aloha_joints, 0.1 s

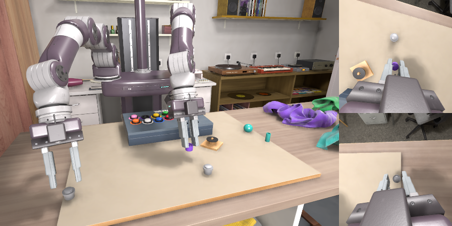R joints 13 58 14 45 17 39 -35, 705 -295 65, 44 9 -89, 18 -98 0, 37. L joints -20 46 17 64 -15 34 35, 625 17 65, 36 2 -93, 6 -100 0, 20. Torso joints 682. Base. Camera 1133 -192 353, -90 26 -34, 28 96 0
[-0.353, 0.805, 0.290, 1.125, -0.268, 0.588, 0.616, 0.21, 0.228, 1.014, 0.238, 0.793, 0.300, 0.678, -0.603, 0.39, 0.682, 0.000, 0.000, 0.000]

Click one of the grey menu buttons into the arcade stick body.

[-0.414, 0.650, 0.360, 1.280, -0.316, 0.539, 0.701, 0.00, 0.228, 1.014, 0.238, 0.793, 0.300, 0.677, -0.603, 0.39, 0.682, 0.000, 0.000, 0.000]
